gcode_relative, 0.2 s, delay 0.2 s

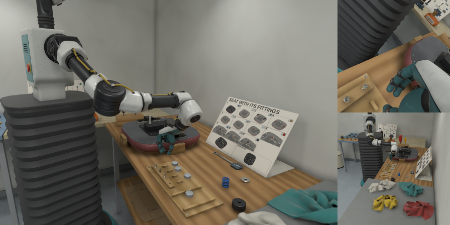R 293 -486 67, -2 3 -100, -18 98 3, 20, tips 15 29 124, 23 65 126, 7 64 125, -10 41 66, -21 39 60. Base. Camera -282 -1133 473, 65 72 -26, 74 -67 2

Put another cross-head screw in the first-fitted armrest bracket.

G91 G1 X-17.2 Y-23.0 Z-4.5 A-0.8 B-0.4 C1.3 S20.7
